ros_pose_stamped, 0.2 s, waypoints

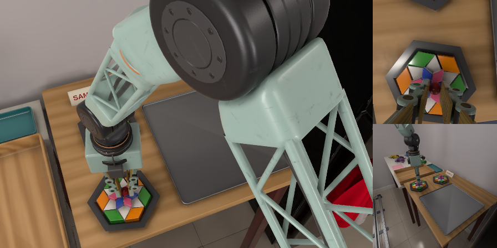R 671 261 83, 0 -2 -100, -26 -97 2, 21. Camera 184 319 1026, 53 -25 -81, -38 -92 4
pose: {position: {x: 0.6714, y: 0.2606, z: 0.0827}, orientation: {x: 0.991, y: -0.130, z: 0.003, w: 0.009}}
gripper: {position: 0.0211}

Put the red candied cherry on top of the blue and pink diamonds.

pose: {position: {x: 0.6722, y: 0.2666, z: 0.0817}, orientation: {x: 0.991, y: -0.130, z: 0.001, w: 0.001}}
gripper: {position: 0.0200}
